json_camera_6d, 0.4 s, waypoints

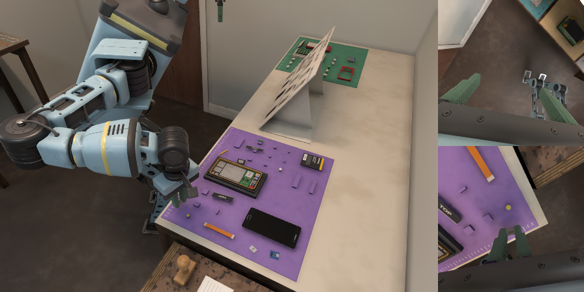R -110 149 800, -3 71 70, -71 48 -52, 16. L 5 -630 1393, 0 74 68, 1 68 -74, 110. Base. Camera 689, 0 -74 -68
{"right": {"position": [-0.110, 0.149, 0.800], "rotation": [0.707, 0.513, -0.488, -0.707, 0.479, -0.521], "gripper": 0.016}, "left": {"position": [0.005, -0.630, 1.393], "rotation": [1.000, -0.004, 0.005, 0.006, 0.678, -0.735], "gripper": 0.110}, "base": [0.000, 0.000, 0.000]}

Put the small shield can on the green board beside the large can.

{"right": {"position": [-0.087, 0.122, 0.790], "rotation": [0.451, 0.628, -0.634, -0.892, 0.300, -0.338], "gripper": 0.014}, "left": {"position": [0.006, -0.630, 1.393], "rotation": [1.000, -0.003, 0.005, 0.006, 0.678, -0.735], "gripper": 0.110}, "base": [0.000, 0.000, 0.000]}
